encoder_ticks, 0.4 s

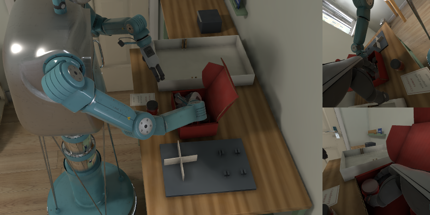R joints 43 3 -48 45 85 -52 -22, 466 61 837, -46 50 -73, 75 66 -2, 47, tips 16 18 125, 22 80 126, 4 81 126. L joints 12 34 -27 133 -141 81 155, 355 144 950, 21 14 -97, -37 93 5, 64, tips 15 -7 124, 21 -86 125, 4 -86 125. Torso joints 390. Base. Camera 206 -1073 2049, 10 68 -73, 99 -13 1
2540,2081,1507,2566,3020,1455,1799,47,16,18,125,22,80,126,4,81,126,2179,2437,1737,3567,443,2972,3811,64,15,-7,124,21,-86,125,4,-86,125,390,0,0,2048

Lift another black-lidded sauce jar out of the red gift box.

2549,2077,1514,2545,3028,1448,1783,33,16,23,125,22,77,127,4,81,126,2180,2437,1737,3567,443,2972,3812,64,15,-7,125,21,-86,125,4,-86,125,390,0,0,2048
